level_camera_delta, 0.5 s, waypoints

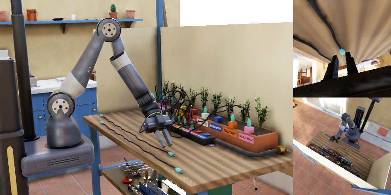R 64 462 1424, 35 71 -62, 87 0 49, 20. Base. Camera 505, -1 19 98, 100 4 0

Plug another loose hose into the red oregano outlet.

R515528473500500500500
